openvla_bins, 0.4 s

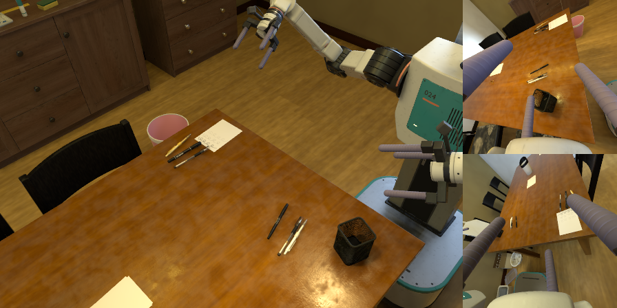R 74 -346 1345, -46 84 -29, -89 -42 19, 116. L 381 28 938, -78 -1 63, 59 -37 72, 116. Camera 975, -5 -70 -71

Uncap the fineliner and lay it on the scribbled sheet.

130 141 122 129 139 127 167 126 130 129 124 132 127 167
